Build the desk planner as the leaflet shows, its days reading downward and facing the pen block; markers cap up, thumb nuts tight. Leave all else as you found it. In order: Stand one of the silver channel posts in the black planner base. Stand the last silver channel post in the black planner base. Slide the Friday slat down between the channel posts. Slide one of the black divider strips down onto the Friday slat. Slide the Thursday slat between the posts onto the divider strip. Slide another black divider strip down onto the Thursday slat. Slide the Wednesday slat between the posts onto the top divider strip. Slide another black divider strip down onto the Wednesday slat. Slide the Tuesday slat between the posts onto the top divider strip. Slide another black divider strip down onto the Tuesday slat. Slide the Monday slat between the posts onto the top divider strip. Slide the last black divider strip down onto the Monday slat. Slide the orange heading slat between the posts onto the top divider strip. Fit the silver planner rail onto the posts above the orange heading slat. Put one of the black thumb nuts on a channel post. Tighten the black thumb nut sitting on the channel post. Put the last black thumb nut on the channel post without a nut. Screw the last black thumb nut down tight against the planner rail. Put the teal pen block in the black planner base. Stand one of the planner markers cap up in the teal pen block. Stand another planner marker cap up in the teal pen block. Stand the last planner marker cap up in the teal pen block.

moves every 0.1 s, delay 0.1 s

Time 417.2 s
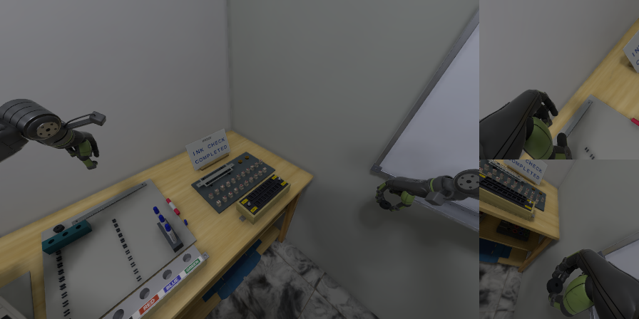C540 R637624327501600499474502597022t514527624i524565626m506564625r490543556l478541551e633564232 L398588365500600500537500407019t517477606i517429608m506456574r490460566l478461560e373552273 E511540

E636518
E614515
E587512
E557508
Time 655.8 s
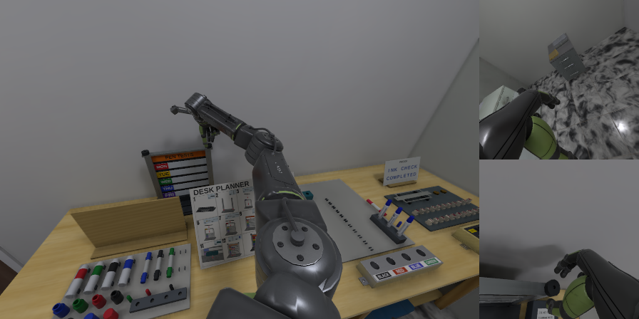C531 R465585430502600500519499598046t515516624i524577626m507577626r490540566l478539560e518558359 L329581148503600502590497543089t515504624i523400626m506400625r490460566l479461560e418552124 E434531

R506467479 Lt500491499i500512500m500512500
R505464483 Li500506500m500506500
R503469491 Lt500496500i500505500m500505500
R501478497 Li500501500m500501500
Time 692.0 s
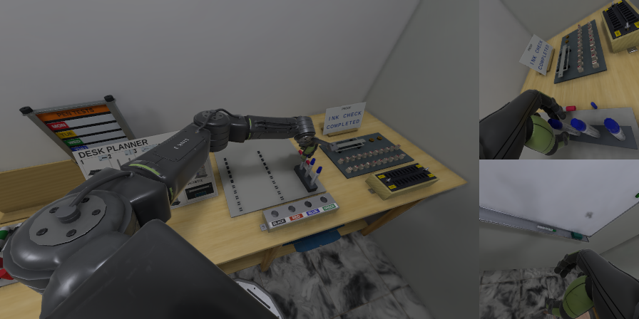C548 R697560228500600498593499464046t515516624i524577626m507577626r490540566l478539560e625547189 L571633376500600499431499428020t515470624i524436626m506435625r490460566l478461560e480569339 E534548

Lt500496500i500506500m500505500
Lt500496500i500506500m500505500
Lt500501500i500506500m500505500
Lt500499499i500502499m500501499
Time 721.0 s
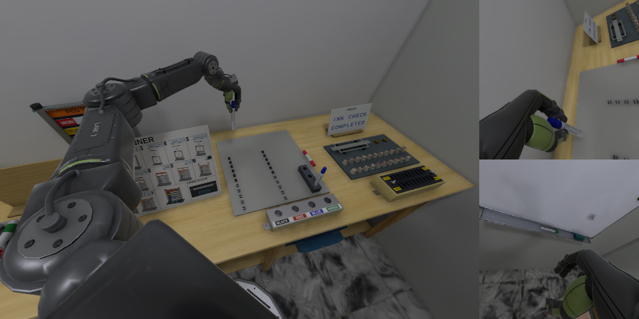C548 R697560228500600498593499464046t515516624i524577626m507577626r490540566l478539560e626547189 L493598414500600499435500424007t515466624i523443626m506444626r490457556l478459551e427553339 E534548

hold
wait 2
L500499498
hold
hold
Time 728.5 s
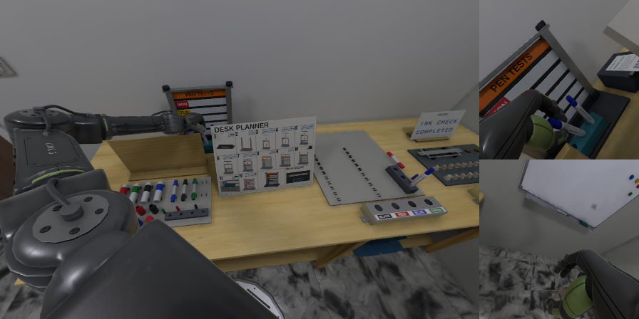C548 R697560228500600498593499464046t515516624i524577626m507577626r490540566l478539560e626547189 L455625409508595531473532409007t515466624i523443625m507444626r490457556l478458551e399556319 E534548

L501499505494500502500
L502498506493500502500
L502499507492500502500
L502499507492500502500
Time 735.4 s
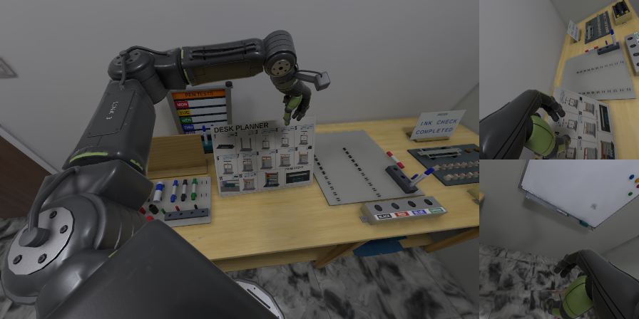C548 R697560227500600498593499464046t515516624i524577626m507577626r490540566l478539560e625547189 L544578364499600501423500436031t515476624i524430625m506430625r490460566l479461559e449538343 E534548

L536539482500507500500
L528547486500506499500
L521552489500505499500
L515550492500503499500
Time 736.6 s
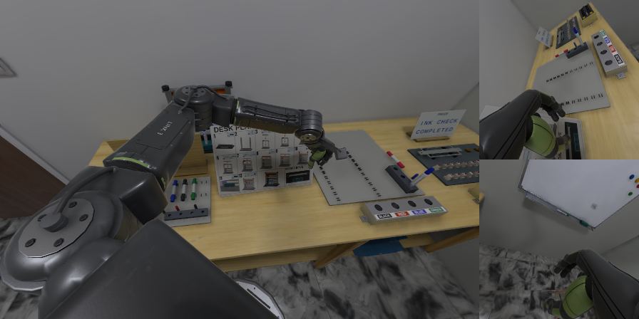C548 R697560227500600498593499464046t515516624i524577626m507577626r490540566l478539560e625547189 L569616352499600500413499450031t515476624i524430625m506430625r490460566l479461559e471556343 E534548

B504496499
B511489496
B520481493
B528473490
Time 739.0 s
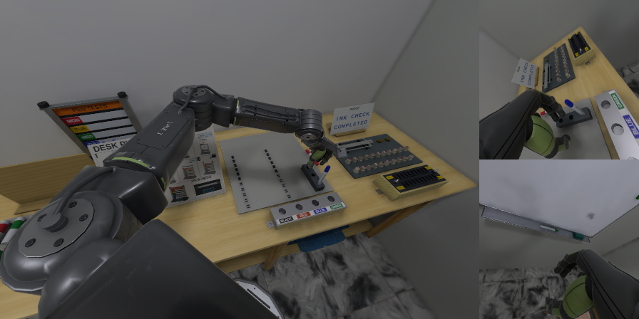C548 R697560228500600498593499464046t515516624i524577626m507577626r490540566l478539560e625547189 L569616352500600500413500450031t515476624i524430625m506430625r490460566l479461559e472556343 E534548

hold
hold
L505493501
R499499500 L514489503
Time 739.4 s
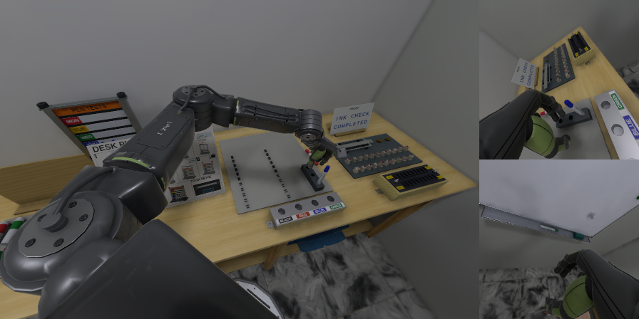C548 R697560227500600498593499464046t515516624i524577626m507577626r490540566l478539560e625547189 L569616352499600500413499450031t515476624i524430625m506430625r490460566l479461559e471556343 E534548

L525493504
L531501506
L528505505
L519504504500501499500
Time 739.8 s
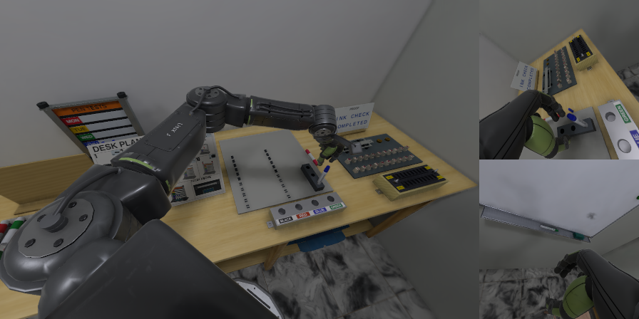C548 R697560228500600498593499464046t515516624i524577626m507577626r490540566l478539560e625547189 L579614354499600500413499450031t515476624i524430625m506430625r490460566l479461559e481556340 E534548

L508502502
L501500500501500499500
hold
hold
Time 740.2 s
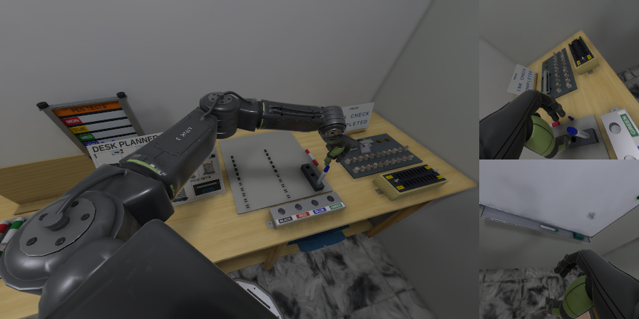C548 R697560228500600498593499464046t515516624i524577626m507577626r490540566l478539560e625547189 L585616355500600500413500451031t515476624i524430625m506430625r490460566l479461559e486557338 E534548

hold
hold
L498499500
L497498501
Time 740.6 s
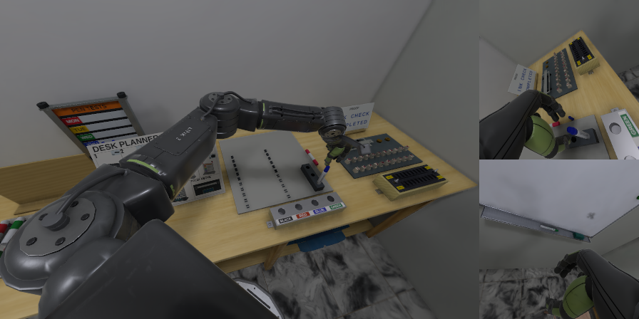C548 R697560228500600498593499464046t515516624i524577626m507577626r490540566l478539560e625547189 L585616355500600500413500451031t515476624i524430625m506430625r490460566l479461559e487557338 E534548

hold
hold
hold
L499506499
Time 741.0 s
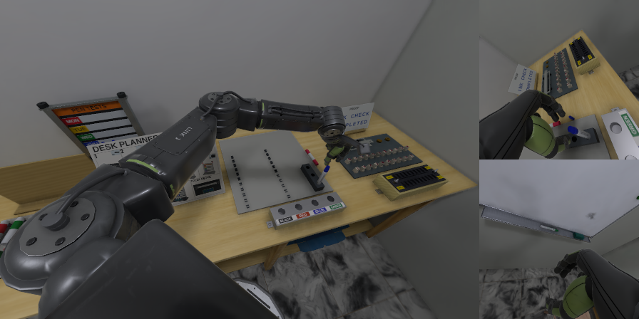C548 R697560228500600498593499464046t515516624i524577626m507577626r490540566l478539560e625547189 L584615356500600500413500451031t515476624i524430625m506430625r490460566l479461559e486557338 E534548

L500513499499500501500
L500517500
L499517500
L498517499e503508497
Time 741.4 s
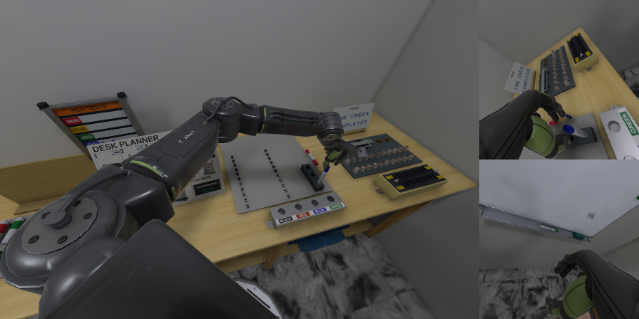C548 R697560228500600498593499464046t515516624i524577626m507577626r490540566l478539560e625547189 L585621356499600499413499451031t515476624i524430625m506430625r490460566l479461559e488560338 E534548

L498516499e504506497
L499515499
L498516500
L498512500
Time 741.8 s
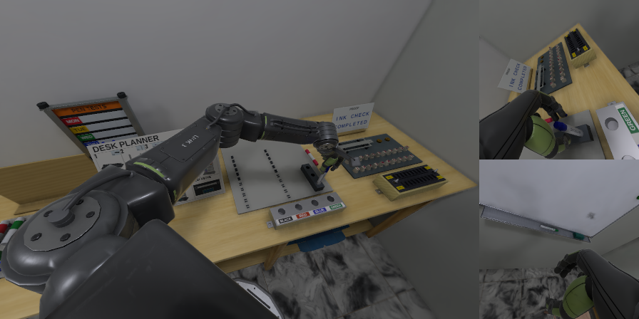C548 R697560228500600498593499464046t515516624i524577626m507577626r490540566l478539560e625547189 L585629356499600499413499451031t515476624i524430625m506430625r490460566l479461559e489564337 E534548

L498509499
L499504499
hold
hold
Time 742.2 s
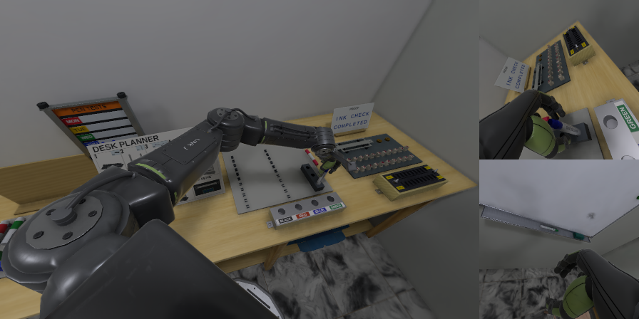C548 R697560228500600498593499464046t515516624i524577626m507577626r490540566l478539560e625547189 L585633356499600499413499451031t515476624i524430625m506430625r490460566l479461559e489566336 E534548

Lt500495500i500505500m500505500
hold
Lt500495500i500505500m500505500
Lt500495500i500505500m500505500
Li500505500m500505500
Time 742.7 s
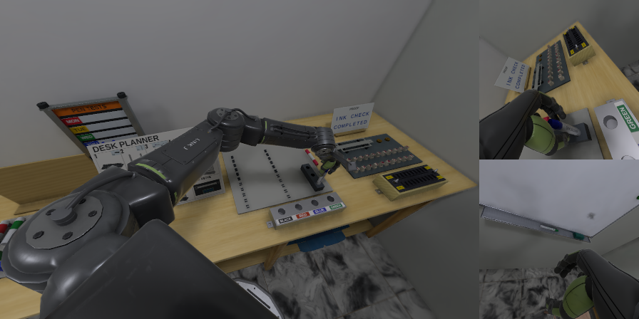C548 R697560228500600498593499464046t515516624i524577626m507577626r490540566l478539560e625547189 L585633356499600499413499451020t515471624i524436625m506436625r490460566l479461559e489566336 E534548

Lt500496500i500505500m500505500
Lt500496500i500505500m500505500
Lt500495500i500505500m500505500
Lt500500499i500506500m500501500
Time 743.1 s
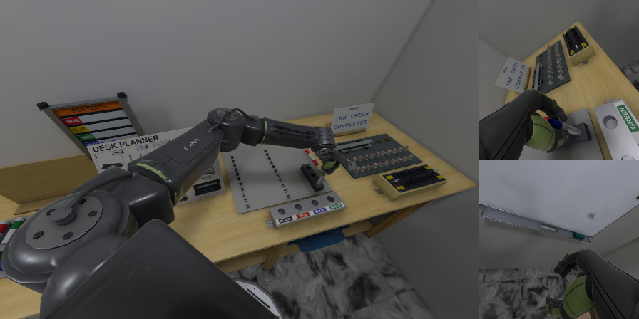C548 R697560228500600498593499464046t515516624i524577626m507577626r490540566l478539560e625547189 L585633356499600499413499451010t515467625i524442626m506441626r490460566l479461559e489566336 E534548

Lt500500499i500506499m500500499
Lt501493498i499502499m500504498
Lt501486497i498502499m500506498r500500497l500500498
Lt501487497l501500497
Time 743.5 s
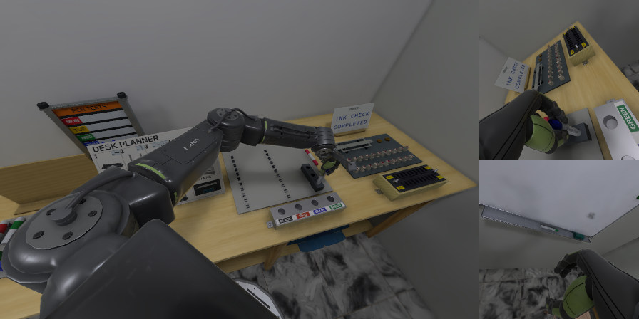C548 R697560228500600498593499464046t515516624i524577626m507577626r490540566l478539560e625547189 L585633356499600499413499451008t515467624i524445626m506442625r490460566l479461559e489566336 E534548

Li499504498r500500497
Li499505498m499507497r500500497l501499497
Lr500500497
Lr500500497l500500498
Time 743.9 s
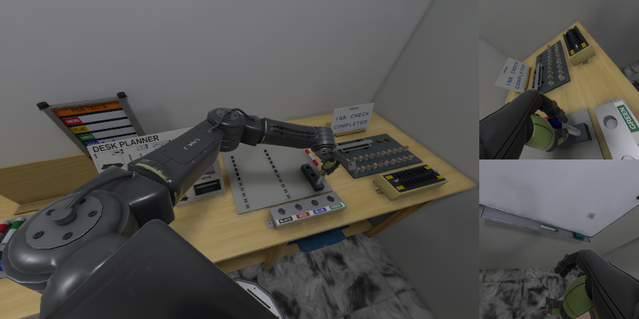C548 R697560228500600498593499464046t515516624i524577626m507577626r490540566l478539560e625547189 L585633356499600499413499451007t515465624i524444625m506442626r490460561l479461556e489566336 E534548

Lr500500497l500500498
L498494500
L498487500r500499498l500499498
L499477499
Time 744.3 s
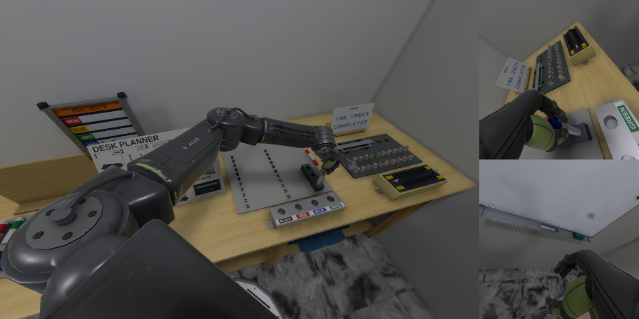C548 R697560228500600498593499464046t515516624i524577626m507577626r490540566l478539560e625547189 L585631356499600499413499451007t515465624i524444626m506442626r491460558l479460553e489566336 E534548

L497470501
L487467508500498500500r499499499l500499499
L476467515500497500500e478482510
L463474524500496500500e469483512
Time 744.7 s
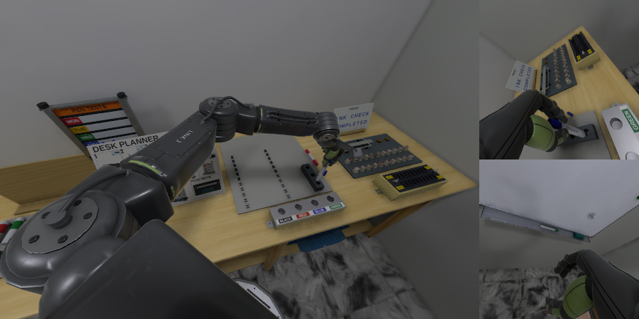C548 R697560228500600498593499464046t515516624i524577626m507577626r490540566l478539560e625547189 L581619358499600500414499449007t515465624i524444626m506442626r490459557l479459552e485560339 E534548

L454483530500494500500r500499499l500499499e461490511
L450487532499494500500e459494509
L450488533499494500500e462492507
L451488533500494500500
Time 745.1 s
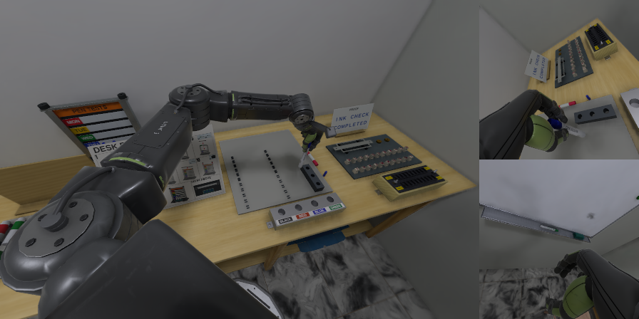C548 R697561228500600498593499464046t515516624i524577626m507577626r490540566l478539560e625547189 L562612371500600499418499442007t515465624i524444626m506442626r490458556l478458551e469556343 E534548

L451487532500494500500
L450485532500494500500
L450487532500494501500
L451487532500494500500e472495498
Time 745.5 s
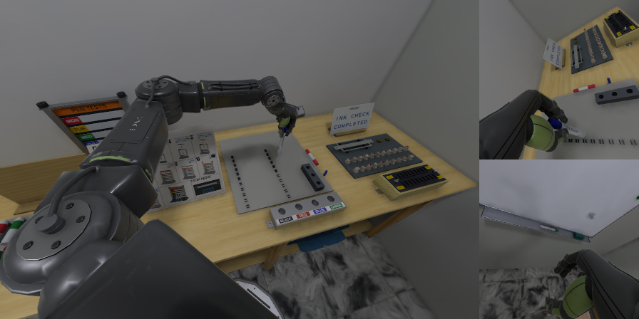C548 R697560228500600498593499464046t515516624i524577626m507577626r490540566l478539560e625547189 L541606385500600499424499435007t515465624i524444626m506442626r490458556l478458551e452552344 E534548

L450487533500494500500e473494495
L451488532500494500500e477496496
L451489532500494501500e481499496
L456487529500495500500t499490497r500499500e483498495
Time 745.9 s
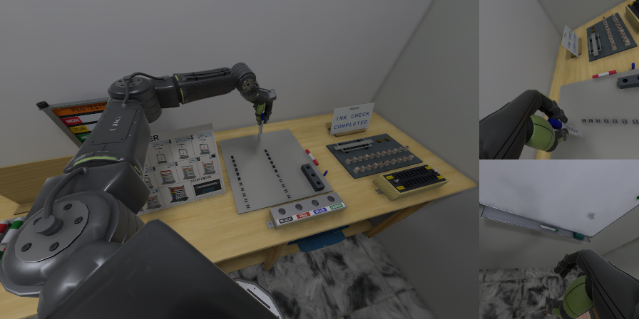C548 R697560227500600498593499464046t515516624i524577626m507577626r490540566l478539560e625547189 L520601400500600499430499428007t515465624i524444626m506442626r490458556l478458551e439551342 E534548

L462490525500496500500e488498496
L472492518500496500500
L481494512
L490496505
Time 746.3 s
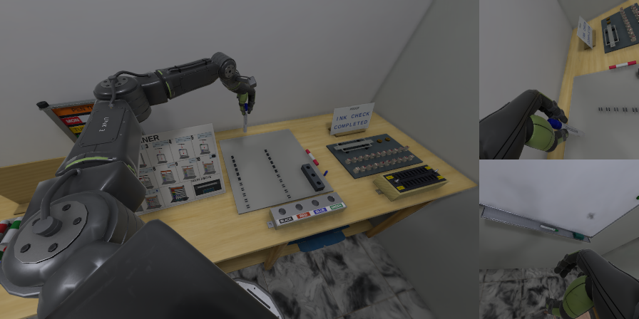C548 R697560227500600498593499464046t515516624i524577626m507577626r490540566l478539560e626547189 L506597410500600499435499424007t514465624i524444625m506442626r490457556l478458551e433550341 E534548

L496499501
Lt500490497m500508496
hold
L499499499
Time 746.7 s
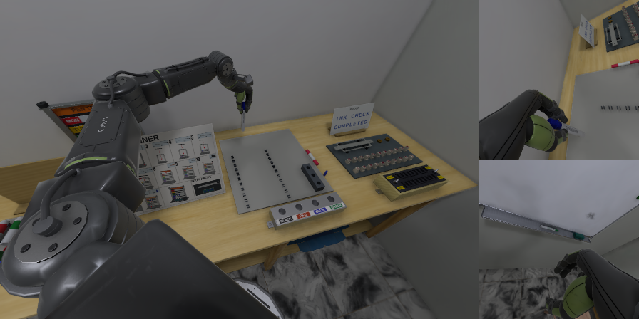C548 R697560228500600498593499464046t515516624i524577626m507577626r490540566l478539560e626547189 L504597411500600499435499424007t514466624i524444625m506442626r490457556l478458551e433550341 E534548

hold
B498503503
B491511513
B482522527
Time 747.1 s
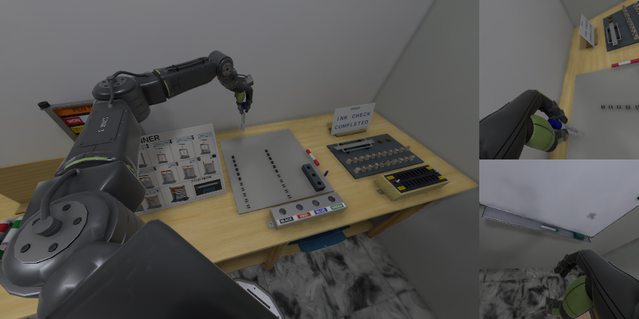C548 R697560227500600498593500464046t515516624i524577626m507577626r490540566l478539560e625547189 L504597411499600499435499424007t514466624i524444625m506442626r490457556l478458551e433550341 E534548

B473532540
B467540549
B463545555
B462545556
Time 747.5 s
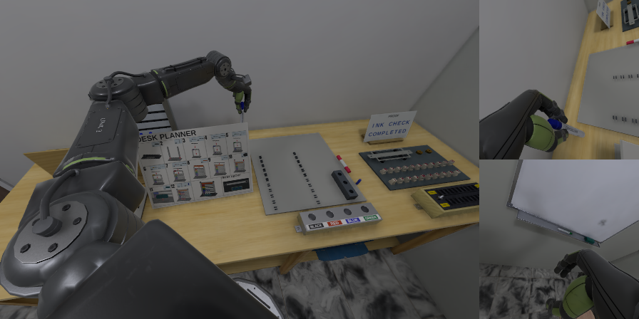C548 R696559227500600498593499464046t515516624i524577626m507577626r490540566l478539560e627547185 L502597411500600499435499424007t514466624i524444625m506442626r490457556l478458551e436550341 E534548

B464542553
B469536546
B476529537
B484519524
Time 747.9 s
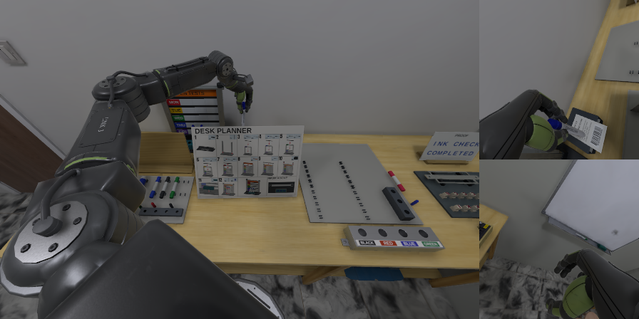C548 R698559227500600498593499464046t515516624i524577626m507577626r490540566l478539560e629547187 L505597410500600499435499424007t514466624i524444625m506442626r490457556l478458551e438550341 E534548

B494507510
hold
hold
hold
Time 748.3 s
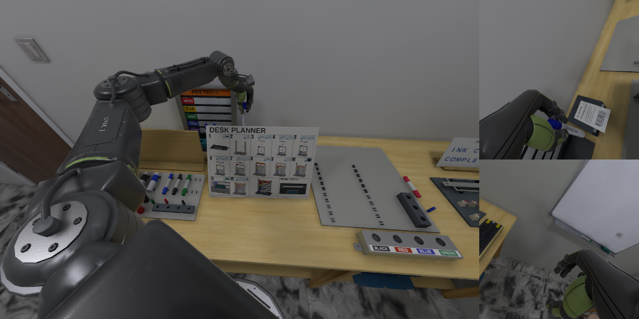C548 R698560227500600498593499464046t515516624i524577626m507577626r490540566l478539560e626547190 L505597411500600499435499424007t514466624i524444625m506442626r490457556l478458551e434550341 E534548

hold
hold
hold
hold
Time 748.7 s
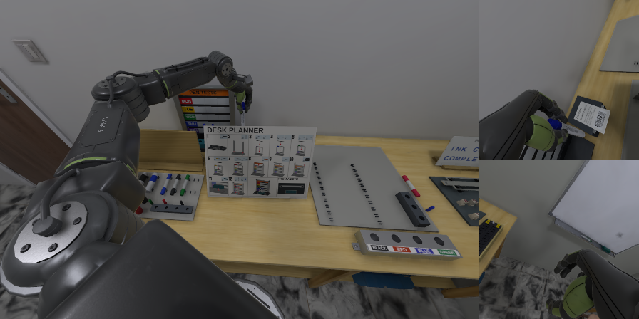C548 R697560227500600498593499464046t515516624i524577626m507577626r490540566l478539560e626547189 L504597411500600499435499424007t514466624i524444625m506442626r490457556l478458551e433550340 E534548

hold
hold
hold
Le501507501
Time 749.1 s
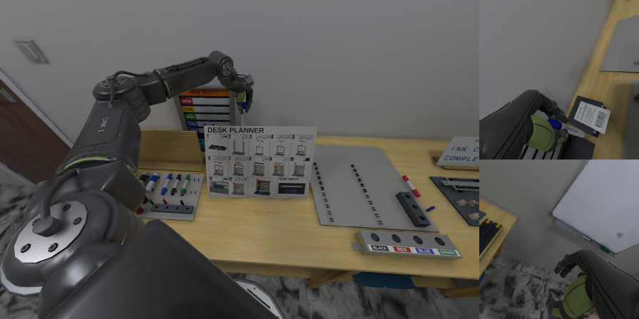C548 R697560228500600498593499464046t515516624i524577626m507577626r490540566l478539560e625547189 L504597411500600499435499424007t514466624i524444625m506442626r490457556l478458551e433550341 E534548

Re500500501 Le502514501
Le503518500
Le505518501
Le505518500
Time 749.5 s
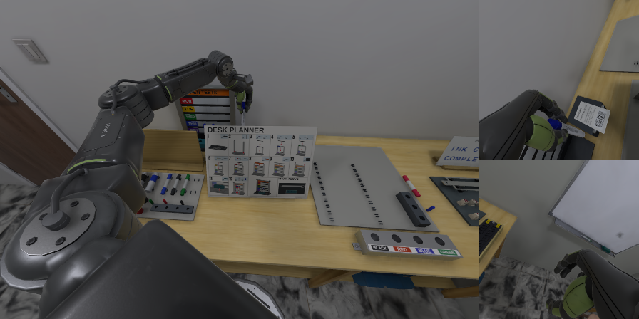C548 R697560227500600498593499464046t515516624i524577626m507577626r490540566l478539560e626547189 L504597411500600499435499424007t514466624i524444625m506442626r490457556l478458551e433554341 E534548

Le506518500
Le507518500
Le507518499
Le508517499
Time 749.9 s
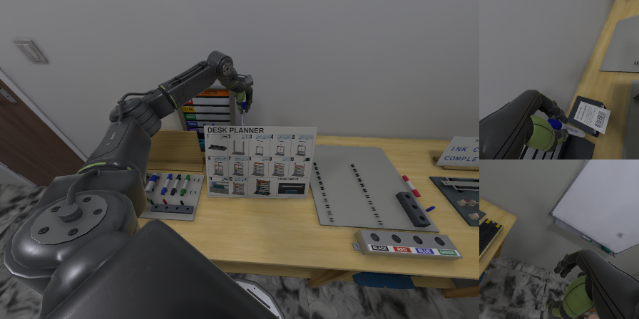C548 R697560227500600498593499464046t515516624i524577626m507577626r490540566l478539560e625547189 L504597411500600499435499424007t514466624i524444625m506442626r490457556l478458551e435562340 E534548

Le509516499
Le511517499
Le513518499
Le514517499
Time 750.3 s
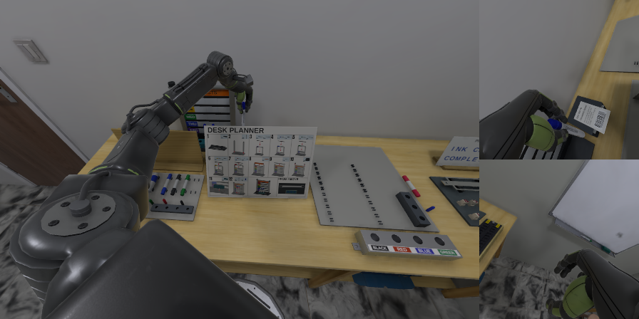C548 R697560227500600498593499464046t515516624i524577626m507577626r490540566l478539560e626547189 L504597411500600499435499424007t514466624i524444625m506442626r490457556l478458551e438570340 E534548

Le512513499
hold
hold
L499498499
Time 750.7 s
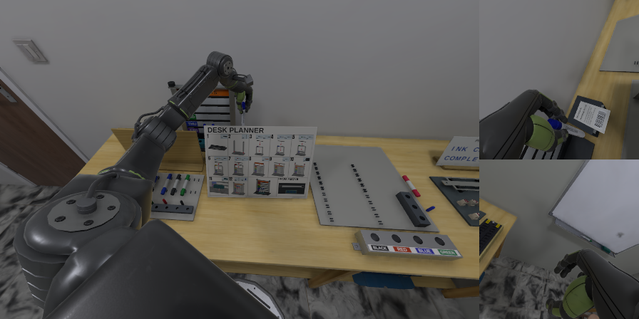C548 R697560227500600498593499464046t515516624i524577626m507577626r490540566l478539560e625547189 L504597411500600499435499424007t514466624i524444625m506442625r490457556l478458551e442575339 E534548

hold
Lt501490497i500503499m500508496
L498495497
L496489493
L494479486
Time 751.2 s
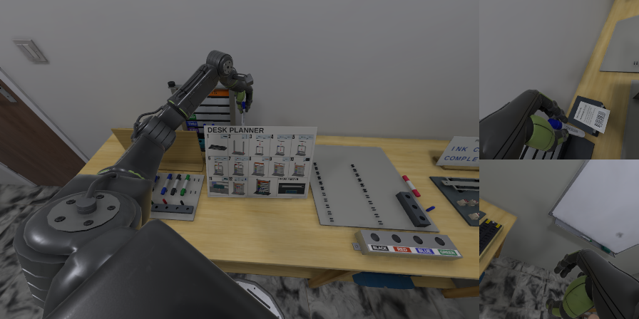C548 R697560227500600498593499464046t515516624i524577626m507577626r490540566l478539560e625547189 L504596410500600499435499424007t515466624i524445625m507443625r490457556l478458551e441575339 E534548

L492469479501499500500
L490460474
L488455470500499499500t500488497m499509496
L483452469500498499500t500487496i499504498m499510495
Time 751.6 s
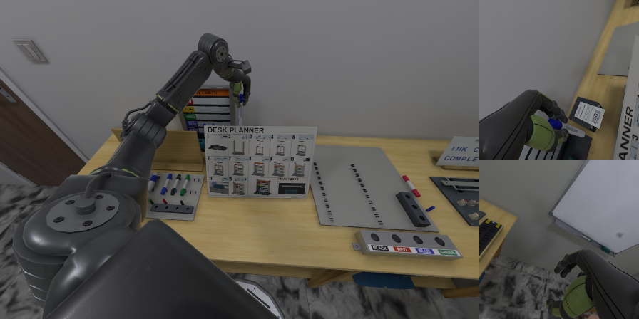C548 R697560227500600498593499464046t515516624i524577626m507577626r490540566l478539560e626547189 L501582400500600501436500423007t515466624i524445625m507443625r490457556l478458551e436572339 E534548

L476453470501497499500t501486496i498505498
L466458475502497498500
L454467481502496498500
L446476489502494498500
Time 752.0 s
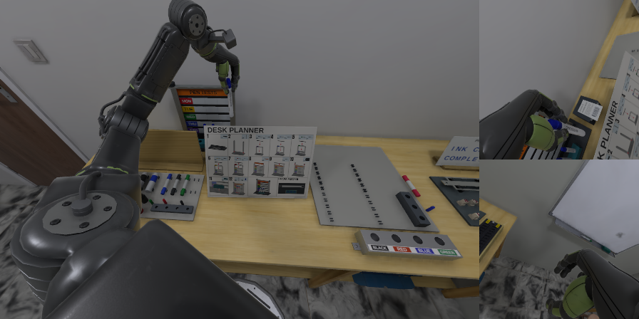C548 R697560228500600498593499464046t515516624i524577626m507577626r490540566l478539560e625547189 L489563389502600504439504421007t515466625i524444625m506443625r490457556l478458551e427566337 E534548

L441486496503494498500
L444495502503494498500t500488496i500504498m499509495
L452503505503495498500t500490497i500503499m499508496
L458508507503496498500e457476462
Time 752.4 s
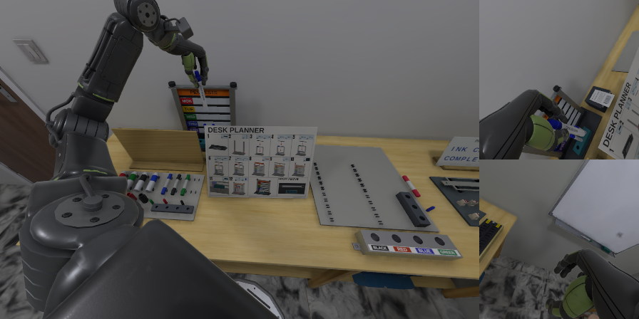C548 R697560228500600498593499464046t515516624i524577626m507577626r490540566l478539560e626547189 L466558388505600509447510416007t515466625i524445625m506443625r490457556l478458551e409562327 E534548

L464515510503496498500e457451456
L470524514502496499500e469445459
L473534517502496499500t500487496i499504499m500509496e485462474
L482544521502497498500t500486495e497491494
